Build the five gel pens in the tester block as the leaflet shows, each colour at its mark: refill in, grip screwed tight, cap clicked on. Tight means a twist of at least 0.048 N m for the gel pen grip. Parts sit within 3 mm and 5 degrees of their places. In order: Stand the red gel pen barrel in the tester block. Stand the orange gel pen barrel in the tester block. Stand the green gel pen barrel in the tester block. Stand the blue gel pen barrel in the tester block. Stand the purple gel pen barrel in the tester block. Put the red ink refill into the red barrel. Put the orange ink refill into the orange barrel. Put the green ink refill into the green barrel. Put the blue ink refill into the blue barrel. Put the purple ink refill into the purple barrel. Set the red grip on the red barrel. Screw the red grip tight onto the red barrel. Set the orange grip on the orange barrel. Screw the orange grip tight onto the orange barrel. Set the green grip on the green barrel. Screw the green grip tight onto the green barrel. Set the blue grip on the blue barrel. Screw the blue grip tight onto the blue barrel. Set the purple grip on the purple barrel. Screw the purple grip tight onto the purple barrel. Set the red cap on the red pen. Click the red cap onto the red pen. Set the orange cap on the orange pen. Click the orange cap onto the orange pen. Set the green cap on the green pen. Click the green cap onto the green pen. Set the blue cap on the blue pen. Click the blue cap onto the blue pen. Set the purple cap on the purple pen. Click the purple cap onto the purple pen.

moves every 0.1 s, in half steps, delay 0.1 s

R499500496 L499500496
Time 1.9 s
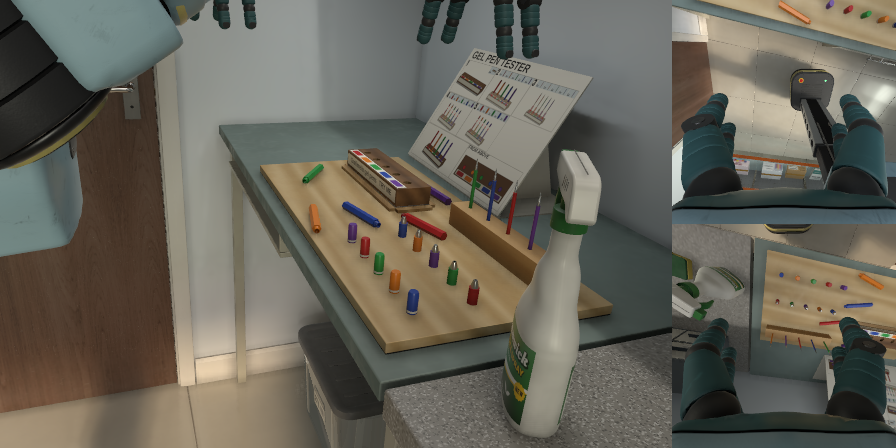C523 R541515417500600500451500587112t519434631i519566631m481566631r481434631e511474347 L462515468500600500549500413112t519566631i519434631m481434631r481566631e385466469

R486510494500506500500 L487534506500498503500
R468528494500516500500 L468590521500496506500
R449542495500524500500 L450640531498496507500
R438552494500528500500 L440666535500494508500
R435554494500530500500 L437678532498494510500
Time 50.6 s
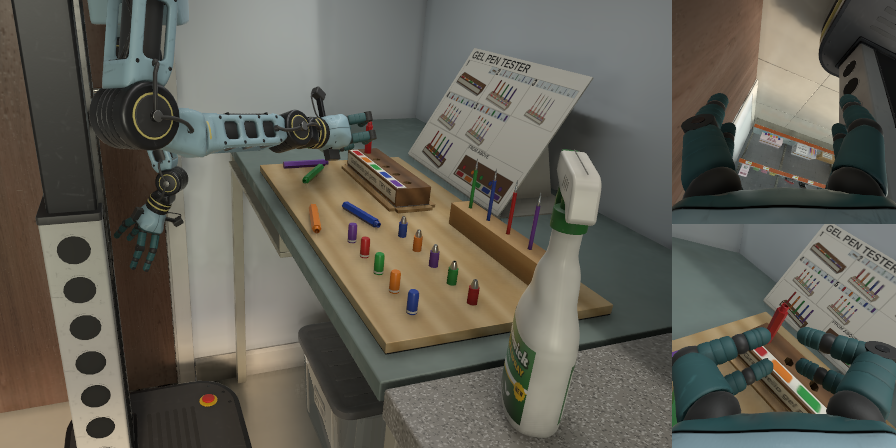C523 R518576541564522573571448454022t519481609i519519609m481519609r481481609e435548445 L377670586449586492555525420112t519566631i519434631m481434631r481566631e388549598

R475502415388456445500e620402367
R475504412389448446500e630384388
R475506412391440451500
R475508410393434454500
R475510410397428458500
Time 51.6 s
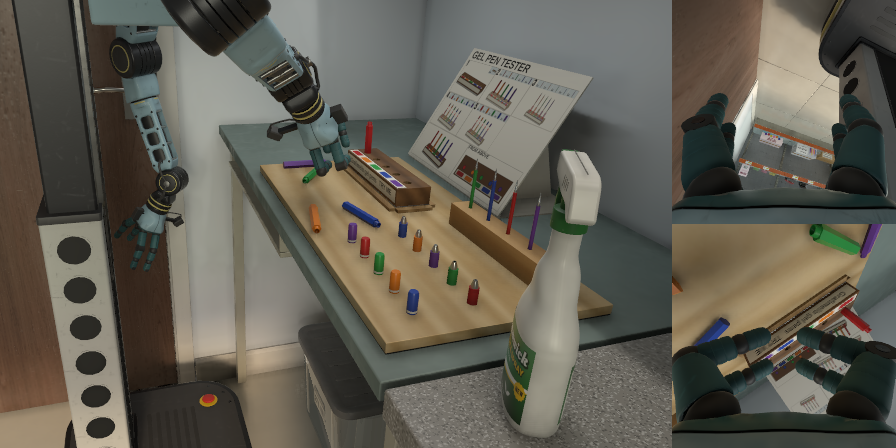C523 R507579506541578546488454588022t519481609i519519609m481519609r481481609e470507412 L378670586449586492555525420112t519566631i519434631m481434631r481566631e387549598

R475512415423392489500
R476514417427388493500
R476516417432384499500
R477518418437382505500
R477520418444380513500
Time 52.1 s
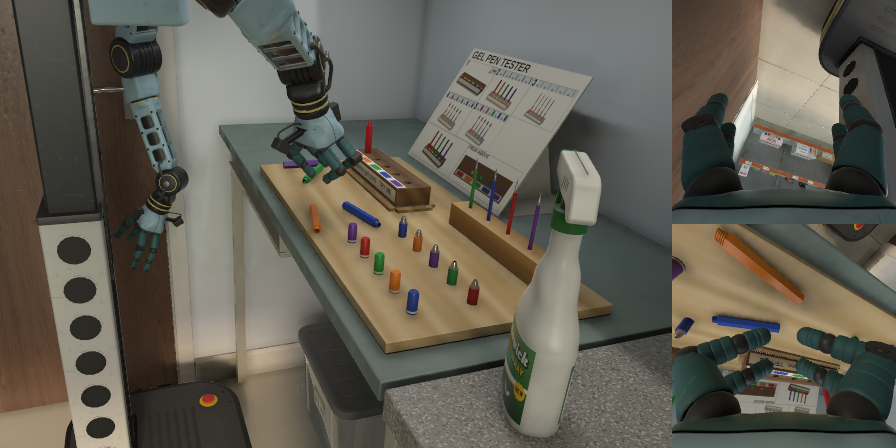C523 R502583488521595523423501564022t519481609i519519609m481519609r481481609e471497410 L377670586449586492555525420112t519566631i519434631m481434631r481566631e387549598

R478524425451382517500
R482532438462400518500
R487538458474422516500
R493530477482452510500
hold
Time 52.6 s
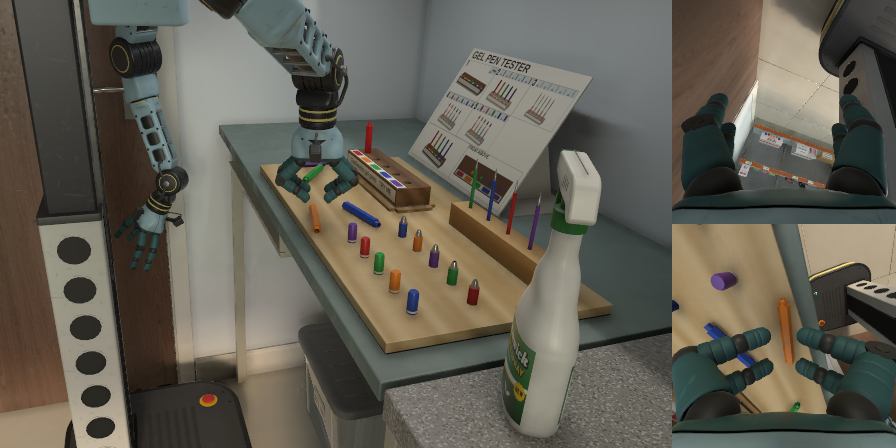C523 R498589475501600503400502497022t519481609i519519609m481519609r481481609e472497410 L378670586449586492555525420112t519566631i519434631m481434631r481566631e387549598

hold
R499502499
R499500499500500500500
hold
hold
hold
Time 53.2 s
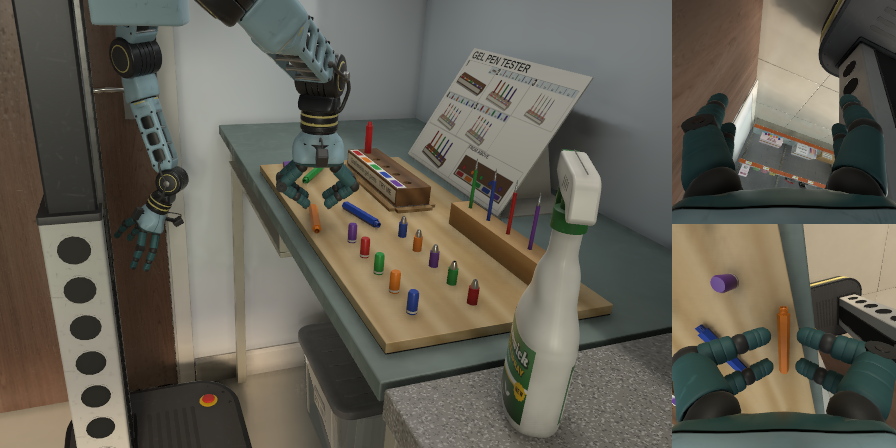C523 R498590473500600500400500490022t519481609i519519609m481519609r481481609e472499411 L378670586449586492555525420112t519566631i519434631m481434631r481566631e387549598

hold
hold
R500498503
hold
hold
R499500501
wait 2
R497522503
R496544504
R496554504
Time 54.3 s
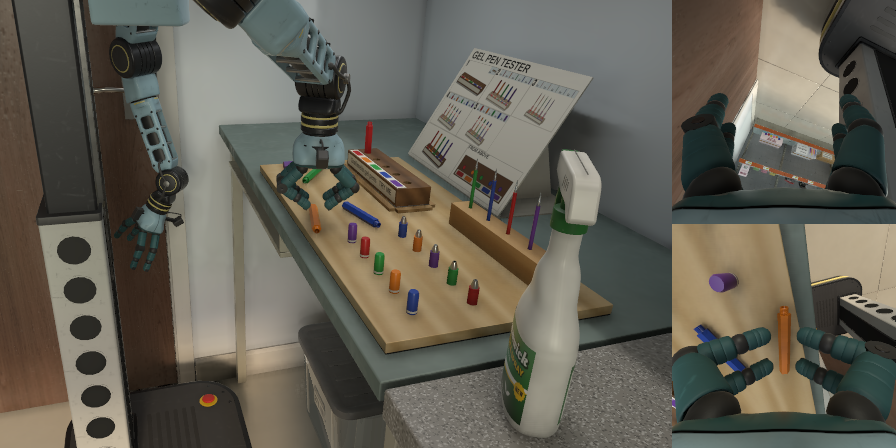C523 R498592474500600500400500490022t519481609i519519609m481519609r481481609e473500412 L377670586449586492555525420112t519566631i519434631m481434631r481566631e387549598

R497548503
R499532501
hold
hold
Rt500505500i500495500m500495500r500505500
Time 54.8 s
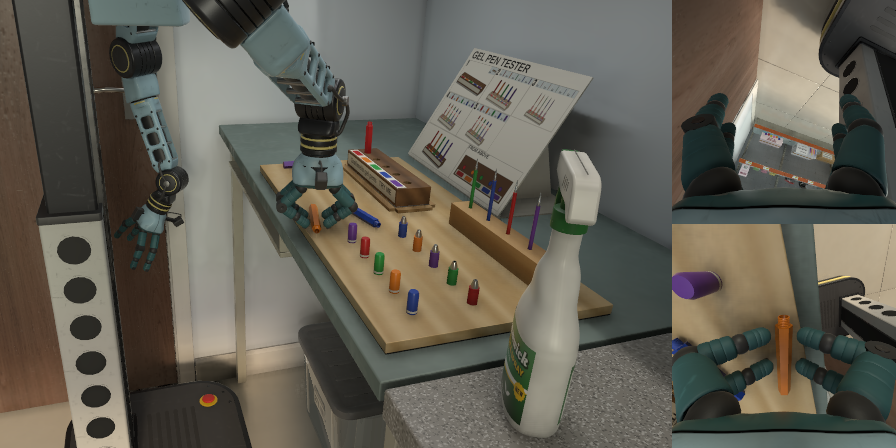C523 R498600474500600500400500490022t519481609i519519609m481519609r481481609e474505414 L378670586449586492555525420112t519566631i519434631m481434631r481566631e387549598

hold
Rt500505500i500495500m500495500r500505500
Rt500505500i500495500m500495500r500505500
Rt500505500i500495500m500495500r500505500
Rt500505500i500495500m500495500r500505500
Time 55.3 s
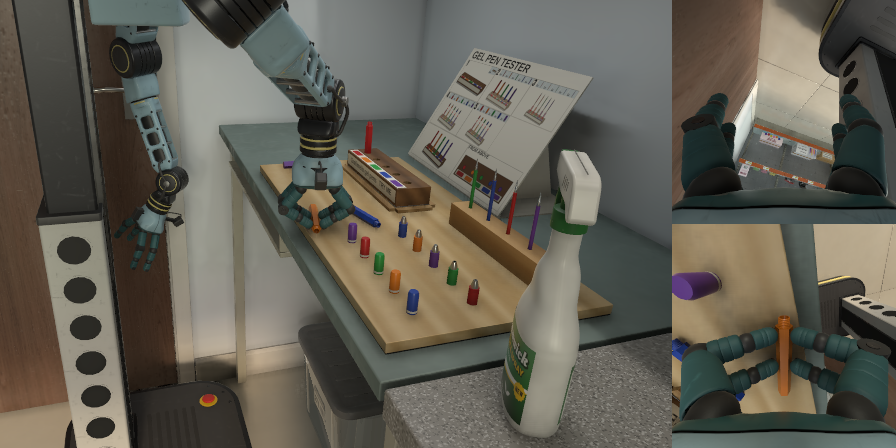C523 R498600474500600500400500490009t519488609i519513609m481513609r481487609e474505414 L378670586449586492555525420112t519566631i519434631m481434631r481566631e387549598

Rt500501498i500498498m500498498r500502498
Rt500502498i500496497m500496497r500503497
Ri500496496
hold
Ri500497498m500497498
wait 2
R499498501
R499496501
R499490501
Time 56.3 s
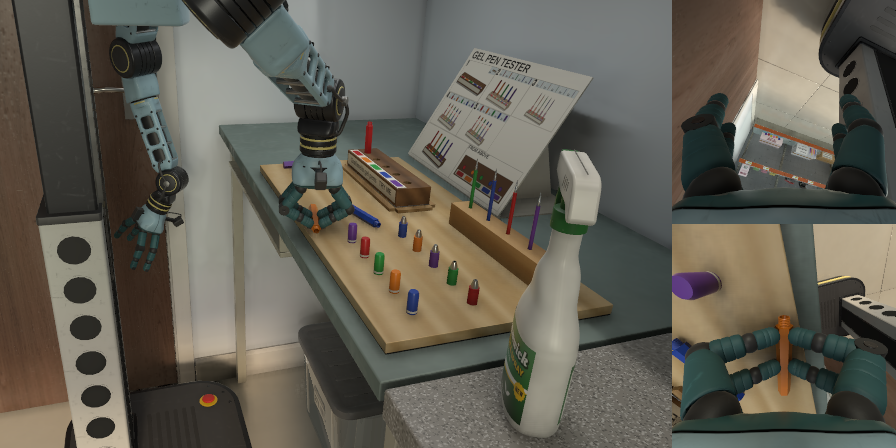C523 R498600474500600500400500490006t519489609i519511608m481511609r481489608e474505414 L378670586449586492555525420112t519566631i519434631m481434631r481566631e387549598

R499480501501504499500
R502466509509524495500
R509454522517548492500
R516448539530578489500
R523450555542602489500
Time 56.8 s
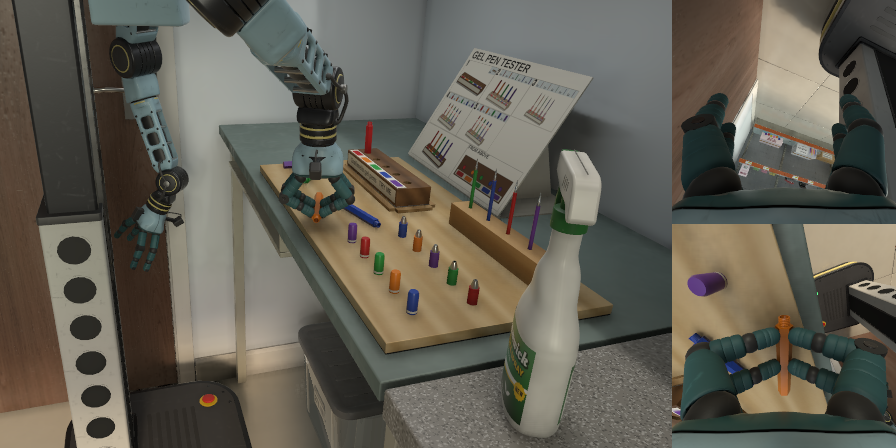C523 R499594476503600506400503507006t519489609i519511608m481511608r481489608e473502412 L378670586449586492555525420112t519566631i519434631m481434631r481566631e387549598

R528454564551616494500
R530458570558620499500
R530460572565618506500
R532462574569616511500
R533464575576612518500
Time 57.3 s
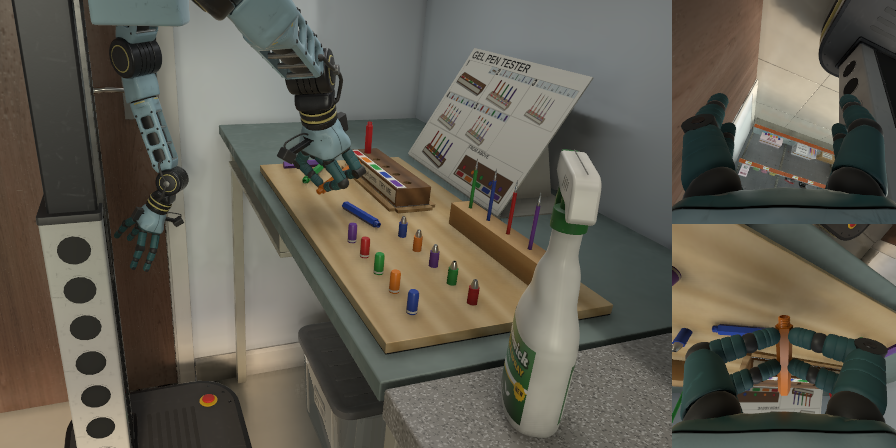C523 R505585490521592532436489576006t519489609i519511608m481511608r481489608e470498410 L378670586449586492555525420112t519566631i519434631m481434631r481566631e387549598

R532466577580610522500
R532466577583604530500
R531468579587600534500t500502498
R533468578593594540500i500496498m500497498r500503498
R533470578597588545500t500503498m500496498r500504498
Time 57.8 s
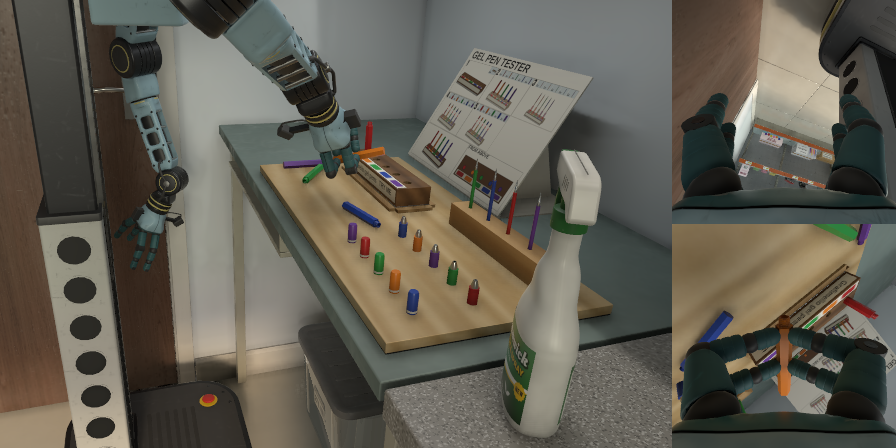C523 R512578506539573556507437578006t519490608i519511608m481511608r481489608e469502411 L378670586449586492555525420112t519566631i519434631m481434631r481566631e387549598

R533470578600580548500i500495497m500495497r500505497
R533472578602576550500t500503498
R536474575605570553500t500504497i500494496m500494496r500506496
R537478574608564556500
R537480574610556559500i500493496m500493495r500507496
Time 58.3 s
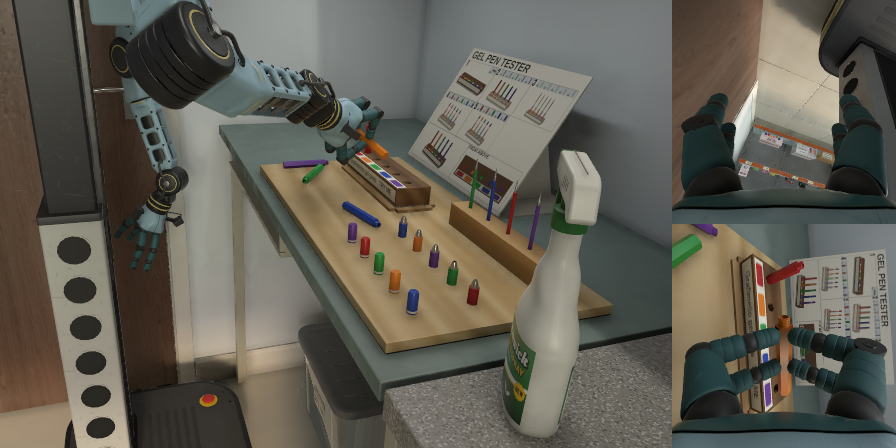C523 R520571523553544572560420504005t519489608i519511608m481511608r481489608e459523417 L378670586449586492555525420112t519566631i519434631m481434631r481566631e387549598

R537482574613548560500t500505497i500492495r500507495
R537484577614538561500t500505496i500492494m500492494r500508494
R536490575613530560500
R528504561592520549500t500506495i500491493m500491493r500509493
R519516542568512533500
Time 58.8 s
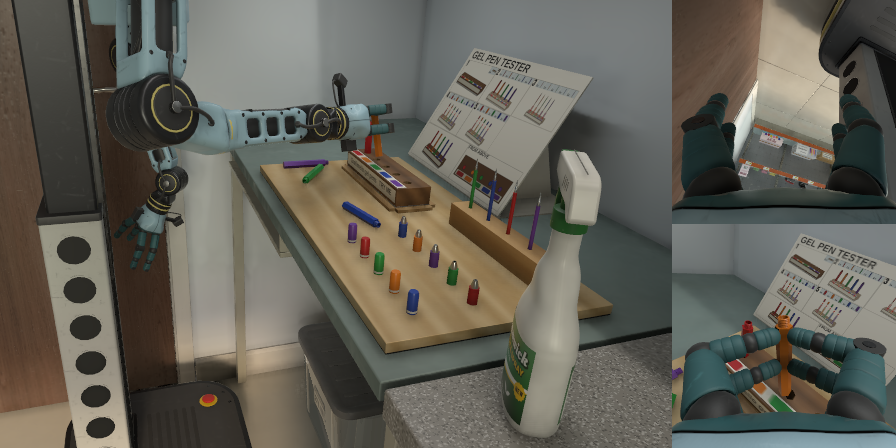C523 R527567539564510576576476440005t519490608i519511608m481511608r481490608e443545439 L377670586450586492555525420112t519566631i519434631m481434631r481566631e387549598

R509518522539506519500t500507495i500490492m500490492r500510492
R502512509
Ri500489491m500489491r500511491
hold
hold
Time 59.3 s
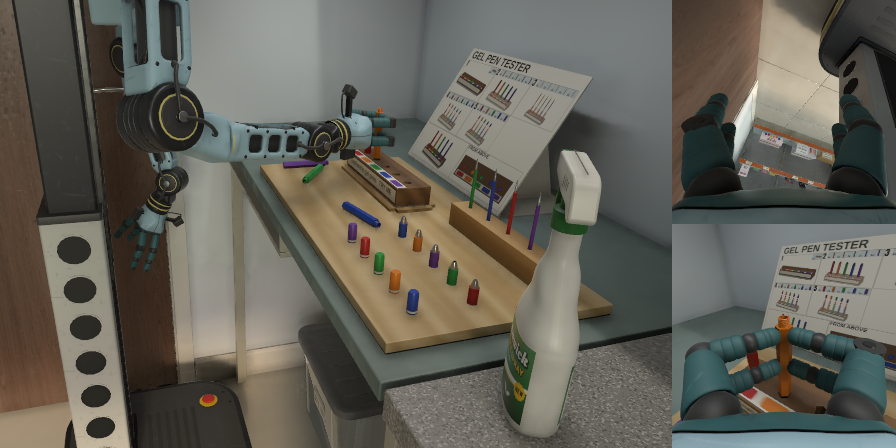C523 R529570543566500575575500434005t519490608i519511608m481511608r481490608e443549447 L377670586449586492555525420112t519566631i519434631m481434631r481566631e387549598

R500502503
R500504503501502499500
R500506503
R499508501
R499512499e495502507
R499512499e497502508
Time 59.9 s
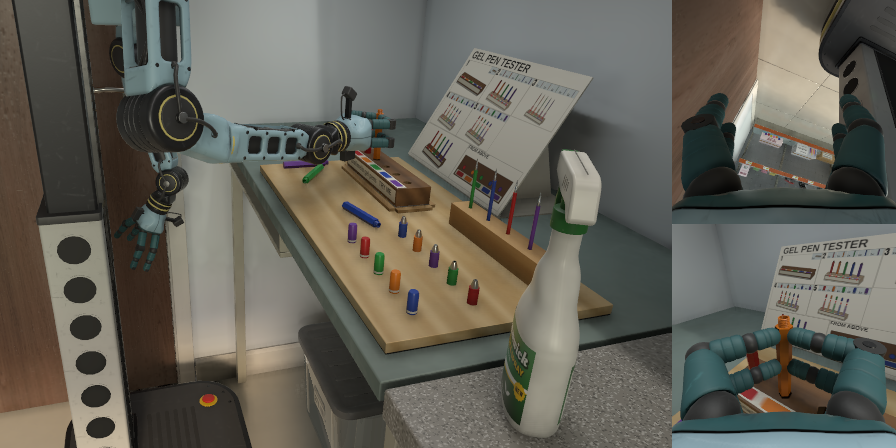C523 R529571543566500575575500434005t519490608i519511608m481511608r481490608e442549449 L377670586449586492555525420112t519566631i519434631m481434631r481566631e387549598

R499512499
hold
hold
hold
R500500500
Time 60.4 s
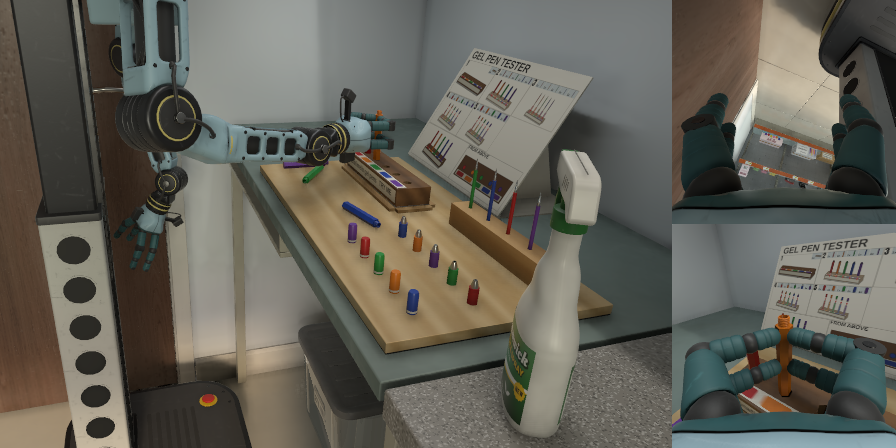C523 R529571543567499575575500433005t519490608i519511608m481511608r481490608e442550450 L377670586450586492555525420112t519566631i519434631m481434631r481566631e387549598

R499492499
R499490499
hold
hold
hold
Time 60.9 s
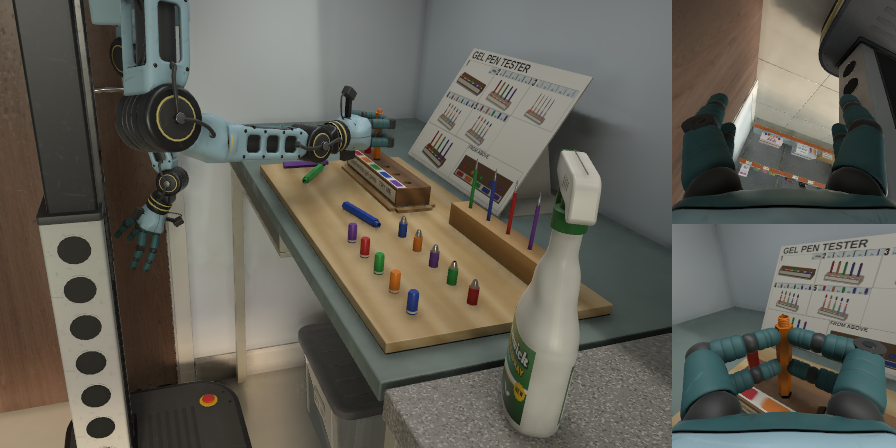C523 R529570543567500575575500433005t519490608i519511608m481511608r481490608e441549449 L378670586449586492555525420112t519566631i519434631m481434631r481566631e387549598

hold
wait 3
R501500499
hold
hold
hold
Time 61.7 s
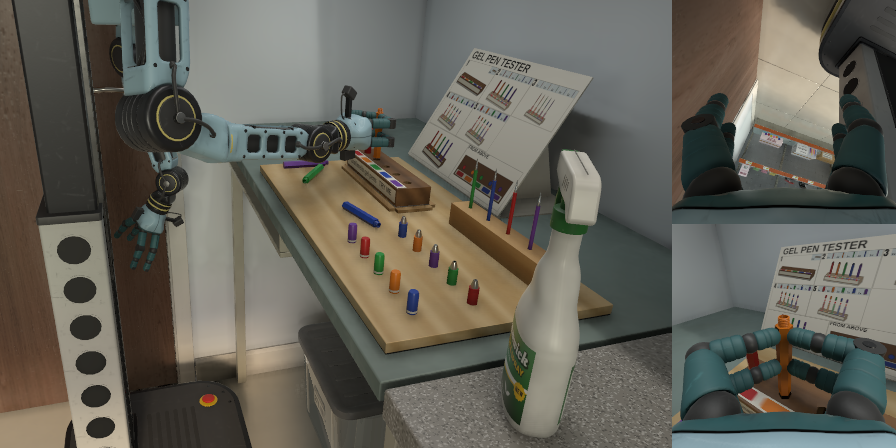C523 R529570543567500575575500433005t519490608i519511608m481511608r481490608e442549449 L377670586449586492555525420112t519566631i519434631m481434631r481566631e387549598

R499500499
R497502497
R497504497
R499506499
R499510499
R499512499
R499510499
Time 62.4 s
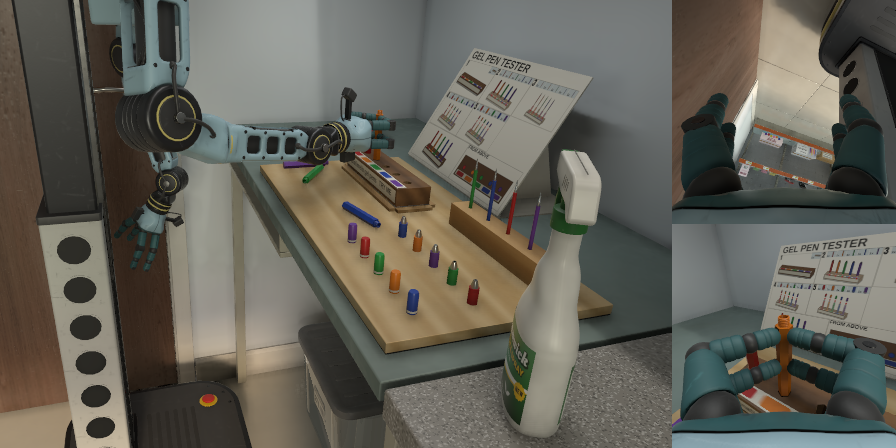C523 R529571543567500575575500433005t519490608i519511608m481511608r481490608e442549449 L377670586449586492555525420112t519566631i519434631m481434631r481566631e387549598

hold
hold
hold
hold
R499518501
R499534501
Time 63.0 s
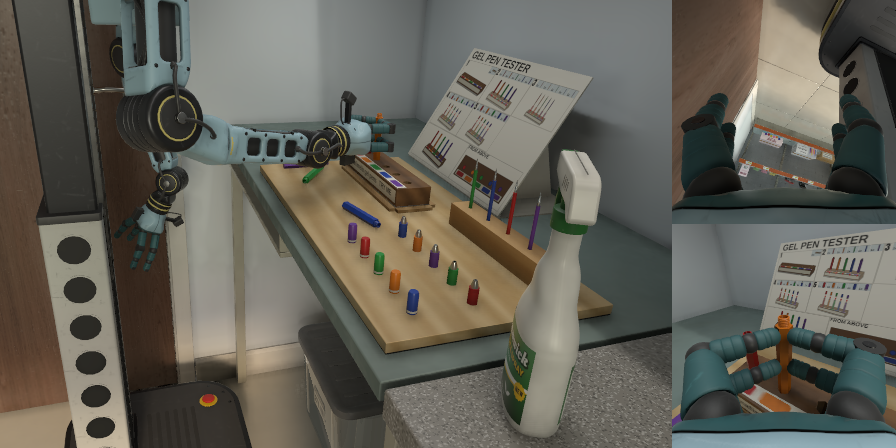C523 R529573543567500575575500433005t519490608i519511608m481511608r481490608e442550449 L377670586449586492555525420112t519566631i519434631m481434631r481566631e387549598

R500542500
R499538499t500506496i500491493m500491493r500509493
R499526499t500502499i500497498m500497498r500503498
Rt500499500i500501500m500501500r500499500
R499504499499498501500t500497500i500503500m500503500r500497500
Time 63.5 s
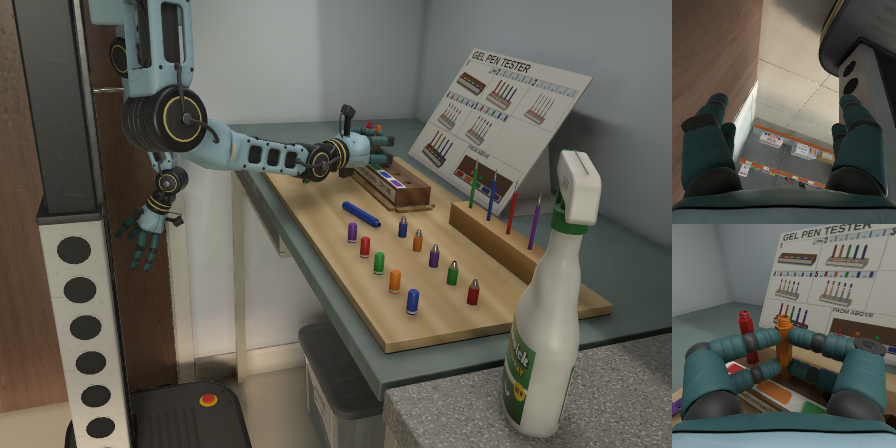C523 R529579543566499575575500434005t519490608i519511608m481511608r481490608e443550452 L377670586449586492555525420112t519566631i519434631m481434631r481566631e387549598

Rt500495500i500505500m500505500r500495500
Rt500491500i500509500m500509500r500491500
R500500500t500493501i500507501m500507501r500493501
hold
hold
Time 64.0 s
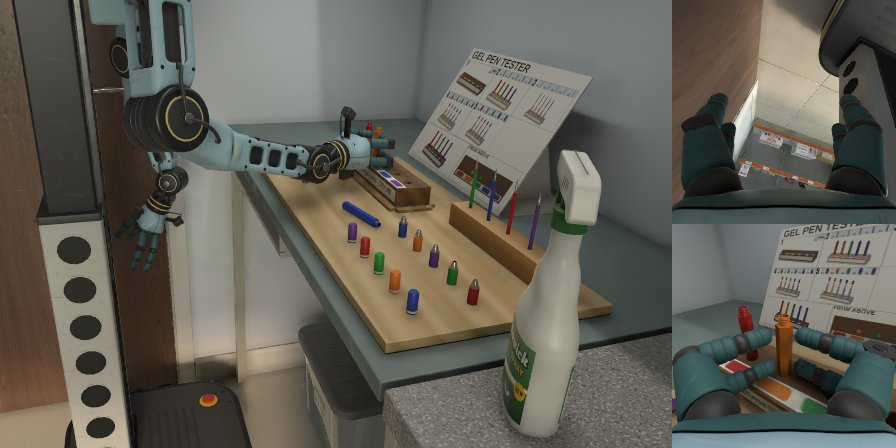C523 R529580543566500575575500434021t519481608i519519608m481519608r481482608e444550451 L378670586449586492555525420112t519566631i519434631m481434631r481566631e387549598

hold
R489488488t500501500i500499500m500499500r500501500
R479476476494502497500
R467474473463504483500
R463478477427508467500
R458484484397504455500
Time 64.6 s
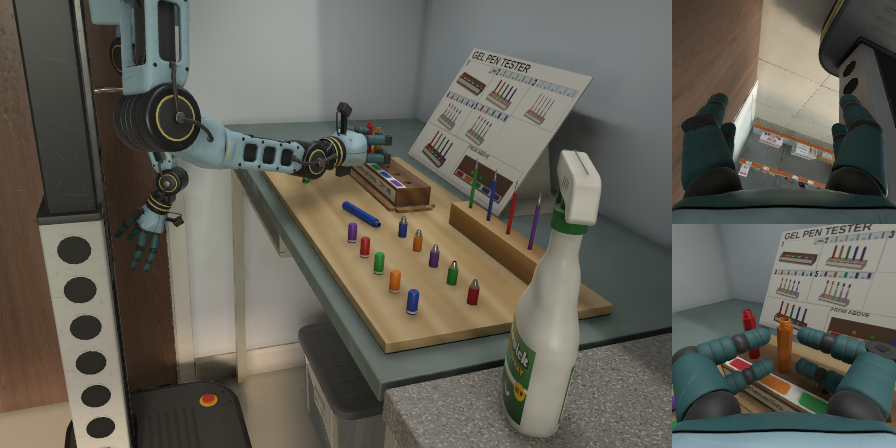C523 R527578540566503575575494434022t519481609i519519609m481519609r481481609e440549448 L378670586449586492555525420112t519566631i519434631m481434631r481566631e387549598

R458492487381498451500
R458496487374490453500e474492486
R460500488372480454500e514492471
R461500490373470458500
R459502491374458463500
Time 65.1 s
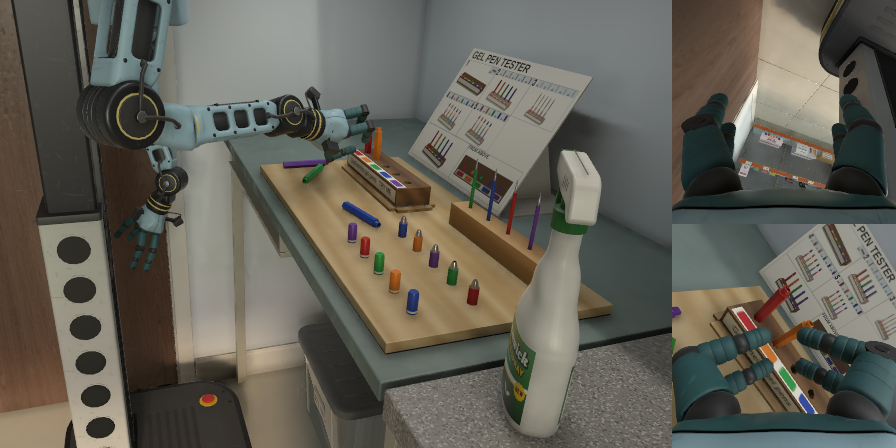C523 R518577538570536561563428470022t519481609i519519609m481519609r481481609e430548446 L377670586450586492555525420112t519566631i519434631m481434631r481566631e387549598

R461506492377448468500
R459510494378438475500
R459512494382428483500
R459512497387420489500r500499500
R459512497393410495500
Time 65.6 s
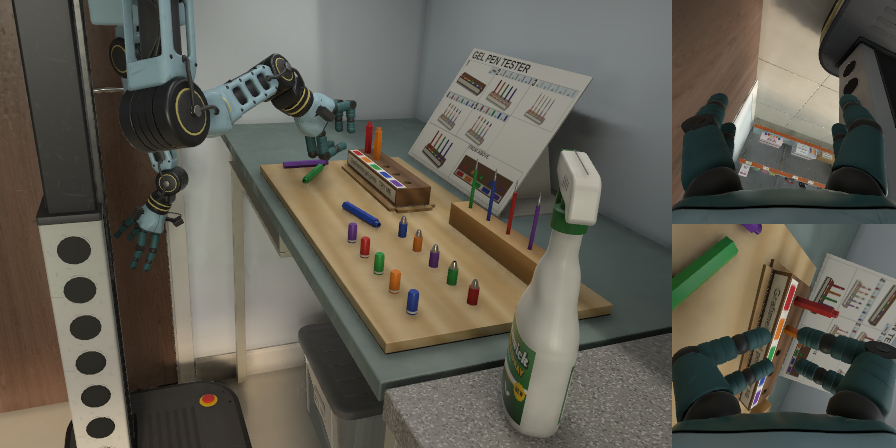C523 R510578536564565542537426556022t519481609i519519609m481519609r481481609e449546442 L377670586449586492555525420112t519566631i519434631m481434631r481566631e387549598

R460514498398402501500
R462516497405396508500
R462516497413390514500
R463518498421386523500
R463520498429382529500
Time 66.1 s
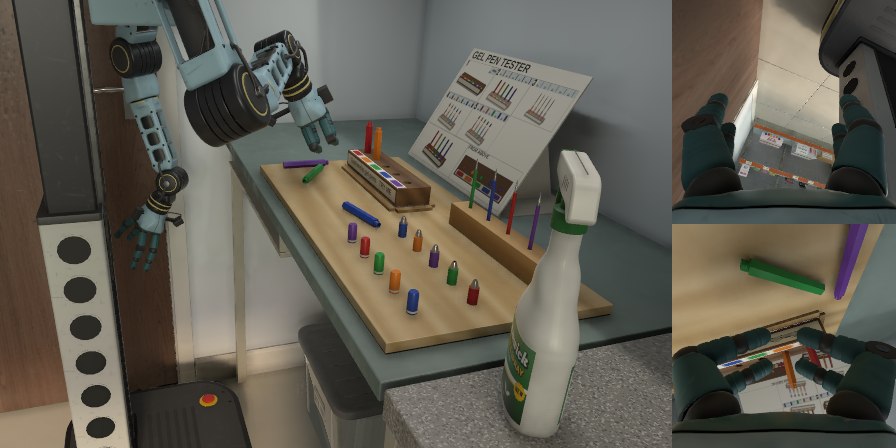C523 R501582535543587523479484597022t519481609i519519609m481519609r481481609e468543447 L377670586449586492555525420112t519566631i519434631m481434631r481566631e387549598

R466522498440378535500
R469526498450378540500
R477530499463394539500
R486534499476418533500
R492526500486448523500
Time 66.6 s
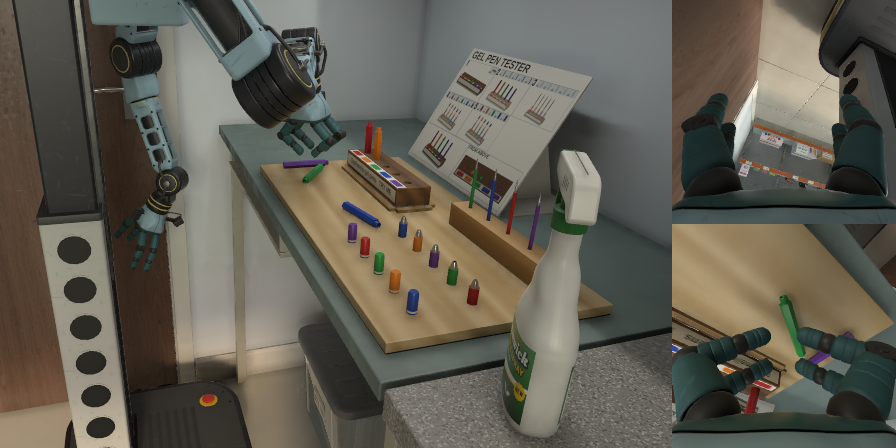C523 R494587535510599505414506551022t519481609i519519609m481519609r481480609e482537456 L378670586449586492555525420112t519566631i519434631m481434631r481566631e387549598

hold
hold
hold
hold
hold
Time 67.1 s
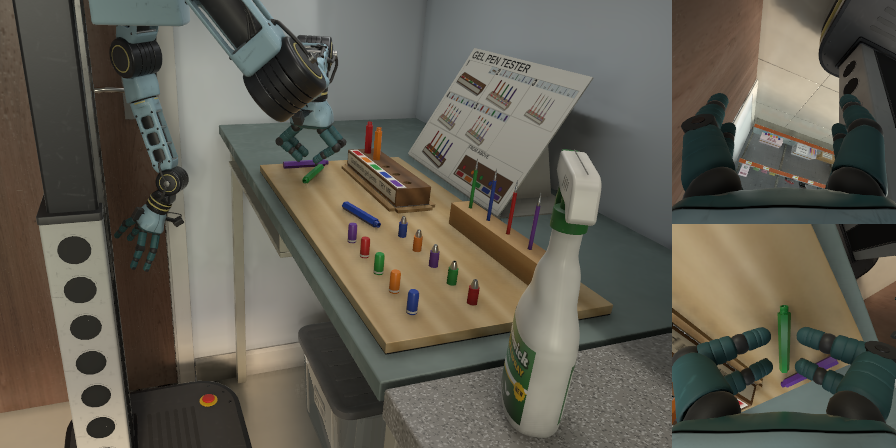C523 R493590534500600500404500530022t519481609i519519609m481519609r481480609e485535458 L377670586449586492555525420112t519566631i519434631m481434631r481566631e387549598

R499524501
R499544501
R497554500
R497548500
R499532499
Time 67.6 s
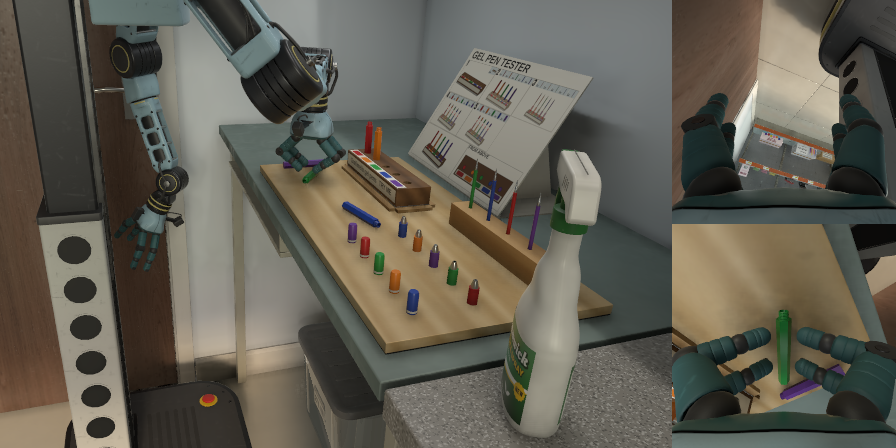C523 R493597535499600500405499530022t519481609i519519609m481519609r481480609e484536459 L378670586449586492555525420112t519566631i519434631m481434631r481566631e387549598

hold
hold
Rt500505500i500495500m500495500r500505500
hold
Rt500505500i500495500m500495500r500505500
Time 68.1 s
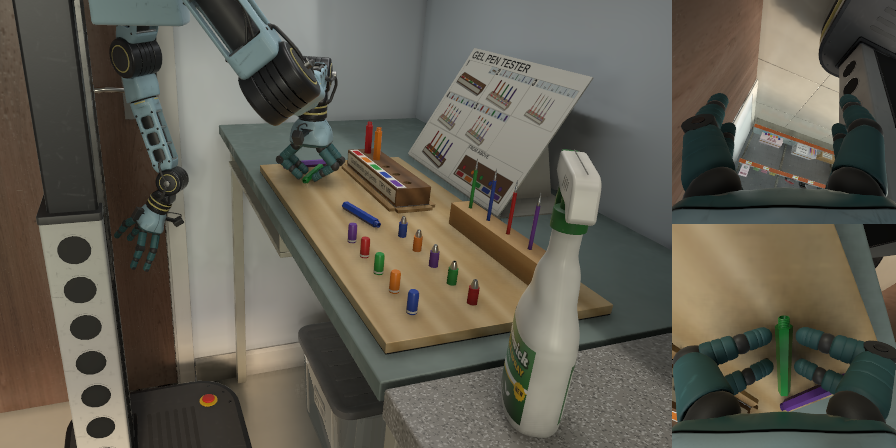C523 R493600535499600500405499530017t519483609i519517609m481517609r481482609e483537460 L378670586449586492555525420112t519566631i519434631m481434631r481566631e387549598

Rt500505500i500495500m500495500r500505500
Rt500505500i500495500m500495500r500505500
Rt500505500i500495500m500495500r500505500
Rt500501499i500498499m500498499r500502499
Rt500502498i500496497m500496497r500503497
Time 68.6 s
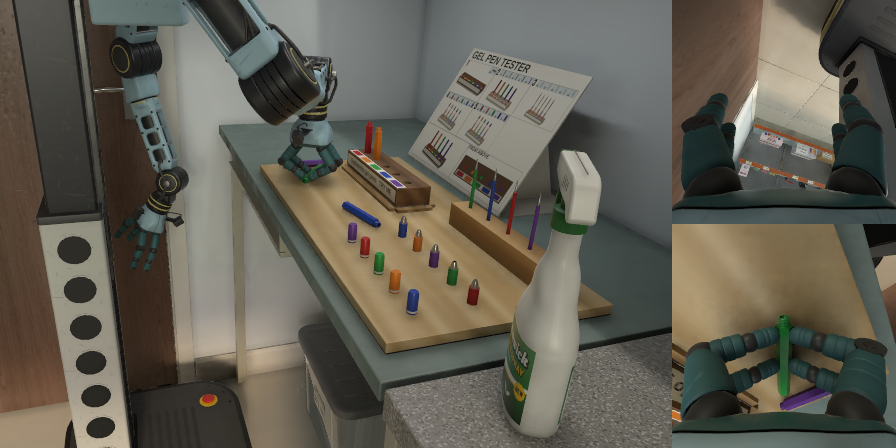C523 R493600535500600500405499530007t519489610i519512610m481512610r481488610e483537459 L378670586449586492555525420112t519566631i519434631m481434631r481566631e387549598

Rt500502497i500496496
Rm500497497
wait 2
R499498499
R499496499
R499490499
R499480499500504497500
R501468499505524490500
R506456497512548481500
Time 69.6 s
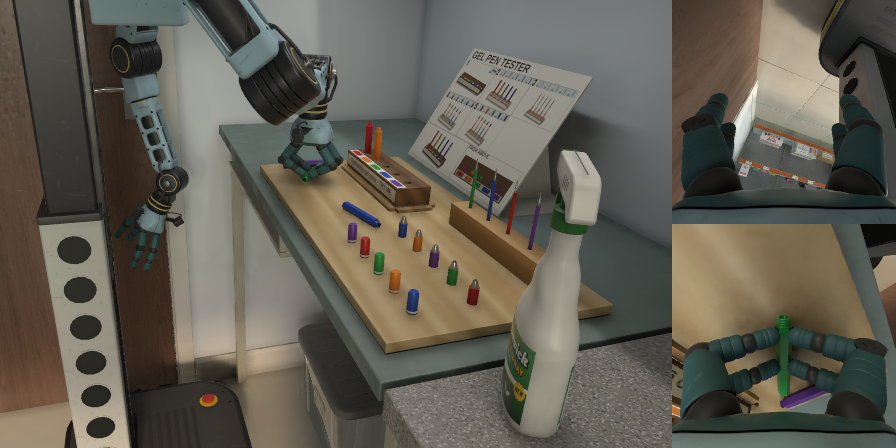C523 R493599535500600500405500530006t519489608i519511608m481511608r481489608e483537459 L378670586449586492555525420112t519566631i519434631m481434631r481566631e387549598

R514452495523576471500
R524454494534596466500
R530458492546610467500
R536460492554614470500
R537462491562614473500
